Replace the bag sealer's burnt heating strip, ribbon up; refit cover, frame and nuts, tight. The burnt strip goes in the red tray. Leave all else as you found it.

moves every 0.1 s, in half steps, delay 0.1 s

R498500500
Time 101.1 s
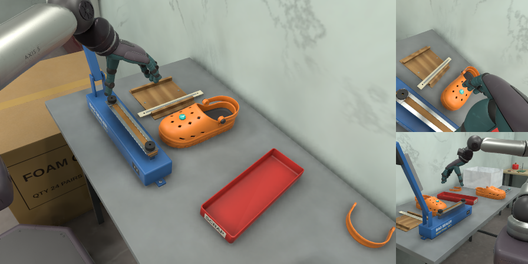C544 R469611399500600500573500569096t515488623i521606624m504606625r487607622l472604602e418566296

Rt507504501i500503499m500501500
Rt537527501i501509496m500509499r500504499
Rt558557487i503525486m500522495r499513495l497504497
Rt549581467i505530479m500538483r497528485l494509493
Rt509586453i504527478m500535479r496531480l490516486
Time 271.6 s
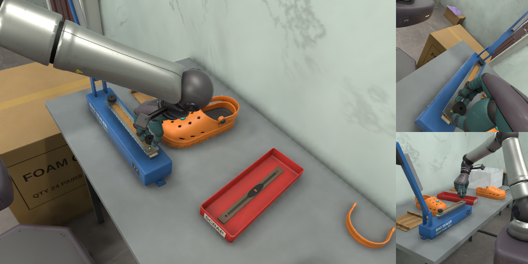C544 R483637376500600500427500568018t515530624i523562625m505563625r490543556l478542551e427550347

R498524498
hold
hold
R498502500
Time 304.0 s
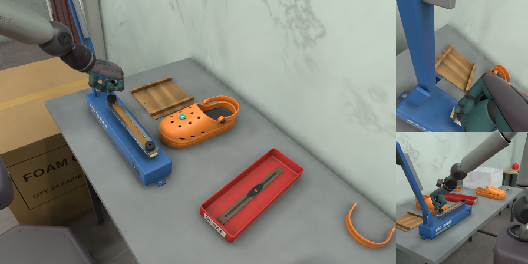C544 R449641424500600500580500560000t521544580i518546624m506544575r490540567l478539560e381534356

R524498467
R521500459
R510500453
R500502453
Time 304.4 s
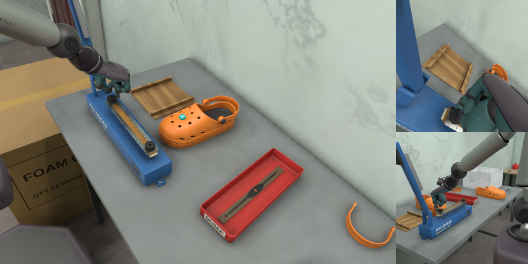C544 R453641422500600500580500560000t521544580i517552626m506544575r490540567l478539560e382534356

R484500463i500495498
R474500475i501494498
R470500495
R469500513i500499500
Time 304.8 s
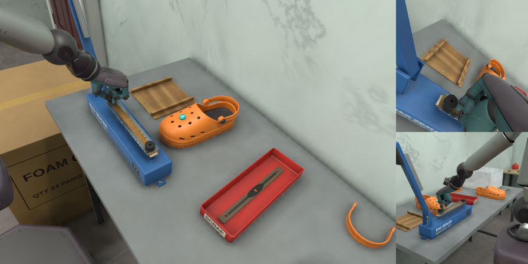C544 R452641415500600500580500560000t521544580i517548624m506544575r490540567l478539560e379533352

R473500528i500498499
R478500537
R487500542i499504502
R499500542i499507503
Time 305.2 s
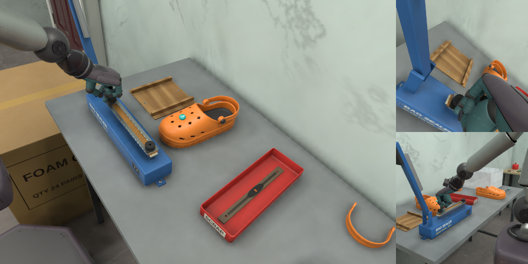C544 R447641418500600500580500560000t521544580i519540621m506544575r490540567l478539560e378533352

R514500535
R529498523i499507502
R532500501i499503501
R529498483i499502501
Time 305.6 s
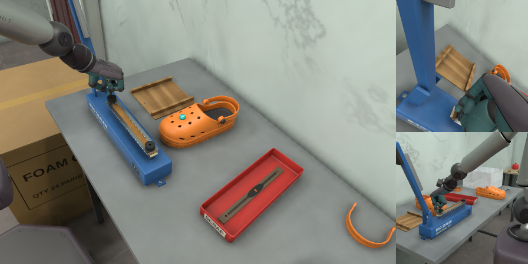C544 R449641424500600500580500560000t521544580i518547624m506544575r490540567l478539560e381534355

R524498467i499503501
R519498461i500499500
R510500455i501496499
R499502455i501494498
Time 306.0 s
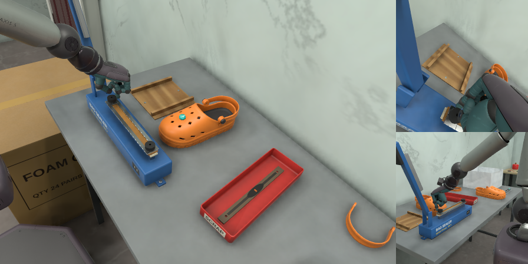C544 R453641421500600500580500560000t521544580i516552626m506544575r490540567l478539560e383534355

R484500463
R473500477i501495498
R470498497i501495498
R471498514i500500501
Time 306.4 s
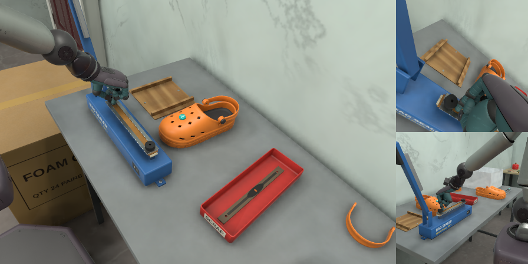C544 R452641415500600500580500560000t521544580i517547624m506544575r490540567l478539560e379533352

R473500528
R476500537i499503501
R487500544i499503501
R501500545i500503501
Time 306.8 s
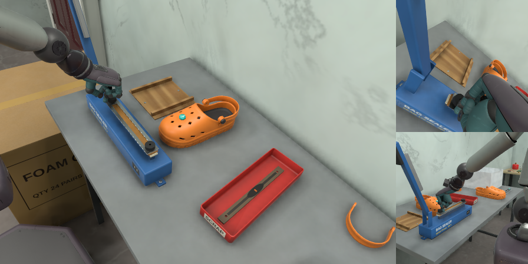C544 R447641418500600500580500560000t521543580i518542622m506544575r490540567l478539560e378533352

R516500537i499503501
R529498523i499504501
R532498505i500502501
R532498491i500502501
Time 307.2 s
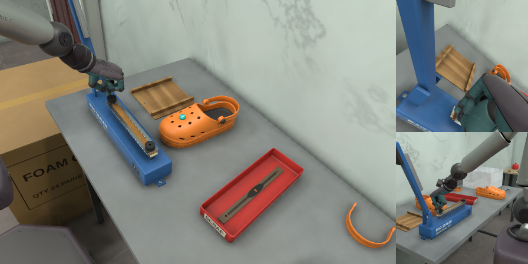C544 R449641424500600500580500560000t521543581i518544623m506544575r490540567l478539560e382534355

R534500491
R536500494i499503501
R527500498i499503501
hold
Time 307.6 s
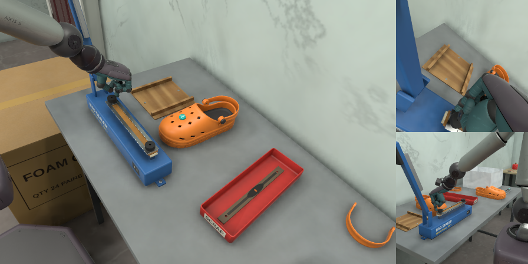C544 R454641424500600500580500560000t521544580i518547624m506544575r490540567l478539560e385534357

Ri500501500
Ri500499500
R500498498
hold
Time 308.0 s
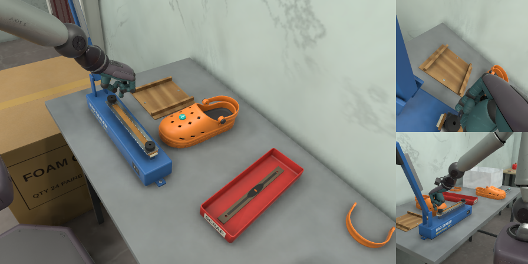C544 R456641424500600500580500560000t521544580i517548625m506544575r490540567l478539560e386534357

R485498504
R458498511
R443498511
R448498495
R476498488
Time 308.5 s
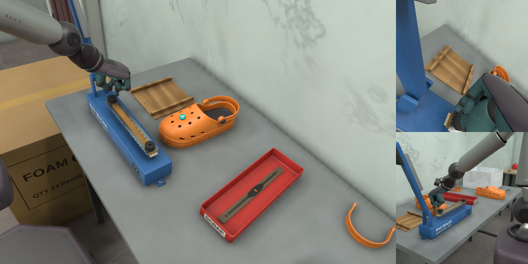C544 R452641425500600500580500560000t521544580i517548625m506544575r490540567l478539560e383534357

R504500490
R523500494
R531500487
R527500474
